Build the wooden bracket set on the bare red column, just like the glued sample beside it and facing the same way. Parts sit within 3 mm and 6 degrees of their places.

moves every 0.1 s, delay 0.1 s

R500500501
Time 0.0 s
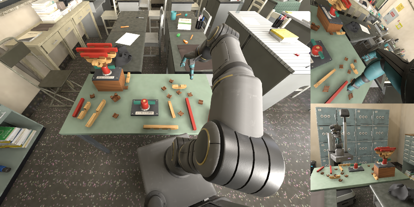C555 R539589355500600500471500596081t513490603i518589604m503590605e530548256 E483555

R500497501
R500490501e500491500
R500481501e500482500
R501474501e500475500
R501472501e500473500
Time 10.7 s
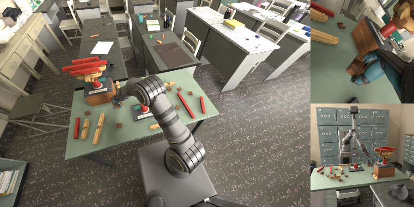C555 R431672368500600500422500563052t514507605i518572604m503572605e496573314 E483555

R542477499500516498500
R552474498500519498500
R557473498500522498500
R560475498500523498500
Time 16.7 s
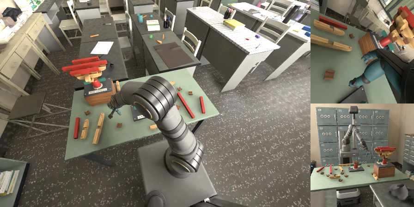C555 R433657343504600501418502558070t513498605i517580605m503581605e499557293 E483555

R437513470499476502500
R437515471499476502500e471531515
R438516472499475502500
R438518472499475502500
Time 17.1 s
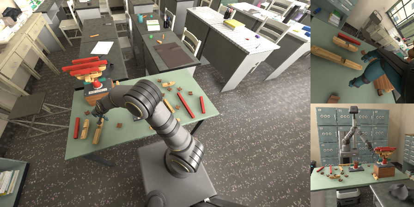C555 R412662333502600501406502533070t513498605i517580605m503581605e491565298 E483555

R439520473499475501500
R441522476499477501500
R446524479500478501500
R459524485500482502500
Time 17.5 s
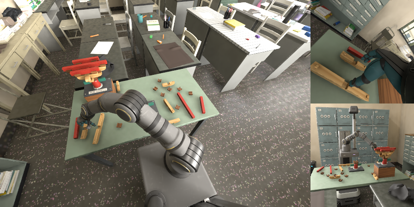C555 R391668323502600501400502504070t513498605i517580605m503581605e480580301 E483555

R473522491500487502500
R487515497
R495507499500496501500
R499502500
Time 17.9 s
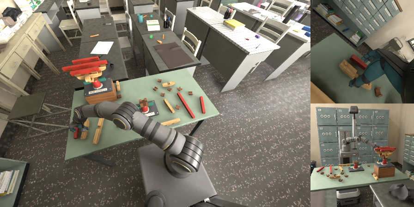C555 R380675319501600501401501487070t513498605i517580605m503581605e473597302 E483555

hold
hold
hold
R501506501t500505500i500494500m500494500
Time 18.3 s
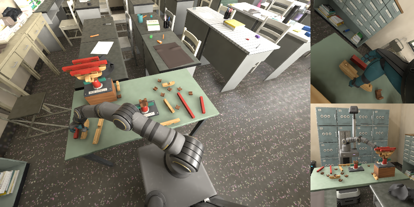C555 R379676319500600501401500485070t513498605i517580605m503581605e473598302 E483555

R501512501t500511500i500488500m500488500
R501518501t500511500i500488500m500488500
R501519501499501500500t500510500i500489500m500488500
R501518501t500508500i500495500m500495500
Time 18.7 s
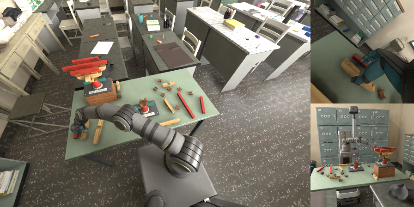C555 R379680319500600501401500485051t513507605i517570605m504571605e473601303 E483555

R501514501t500503500i500496500m500496500
R501508500t500503500
R501504500i500497500
Rt501511498i500492499m500496499
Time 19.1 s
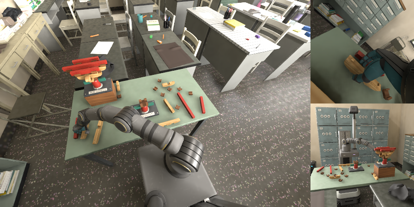C555 R379685319500600500401500486038t513513605i517564605m504564605e472605303 E483555

Rt500502500i500499500m500499500
Rt500499500i500502500m500501500
hold
hold
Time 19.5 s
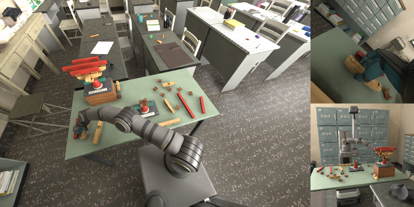C555 R379685319500600500401500486033t513517604i517562605m504563605e472605303 E483555

hold
hold
R501498500
hold
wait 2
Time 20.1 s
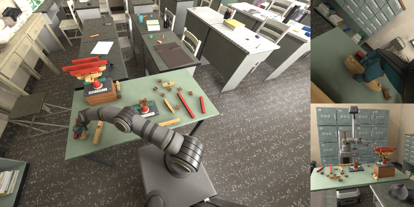C555 R379685319500600500401500486036t513515604i517563605m504564605e472605303 E483555

Rt501507500i500493500m500494500
Rt501512500i500489500m500488500
hold
hold
Rt500504500i500497500m500497500
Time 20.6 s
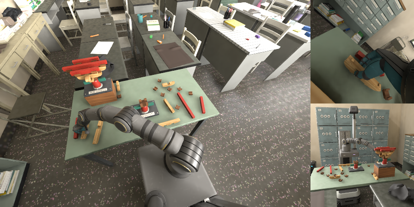C555 R379685319500600500401500486017t514524605i517554605m504554605e472605303 E483555

Rt501507499i501495500m500496500
Rt501510498i501494499m500494499
Rt501512497i501493498m500493498
Rt501515496i500493497m500493497
Rt501517495i499492497m500493497
hold
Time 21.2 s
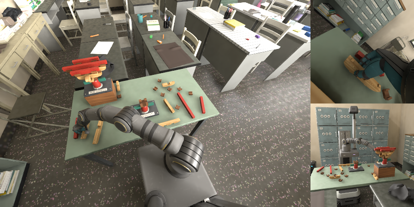C555 R379685319500600500401500486015t514525605i519552606m503553606e472605303 E483555

hold
R501492501
R502482501500502500500
R508471505500506500500
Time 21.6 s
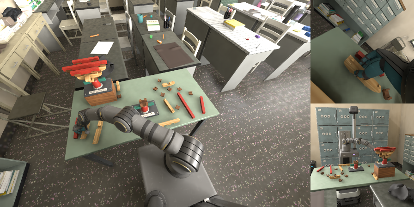C555 R379685319500600500401500486015t514525605i518553605m503552606e472605303 E483555

R517465508500511500500
R525466513500514500500
R529470515500515500500
R522480512500511500500
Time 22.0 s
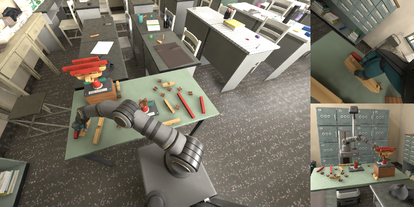C555 R383675321500600500400500496015t514525605i518553605m503552606e475591303 E483555

hold
hold
hold
R501499500
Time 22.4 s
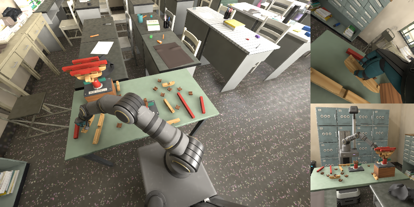C555 R389670324500600500400500506015t514525605i518553605m503552606e479583302 E483555

hold
R508495503500503500500
R519488509500508500500
R532480516501513500500
R544475523501518500500
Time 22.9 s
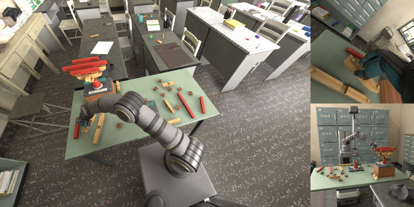C555 R392668326500600500401500511015t514525605i518553605m503552606e480581302 E483555

R551474526501521499500
R555474528501522499500
R557475528501522499500
R558476528501523499500
